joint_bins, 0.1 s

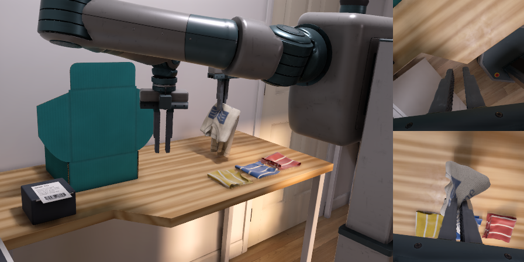R joints 95 33 -99 96 -86 83 67, 637 -169 225, 0 0 -100, -9 -100 0, 7. L joints 109 64 -119 141 -94 76 46, 398 302 201, 0 -1 -100, -50 -87 1, 18. Torso joints 806. Base. Camera -420 916 547, 71 -65 -27, -66 -75 6

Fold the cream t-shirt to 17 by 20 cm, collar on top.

128 128 128 128 128 128 128 8 128 128 128 128 128 128 128 36 128 128 128 128
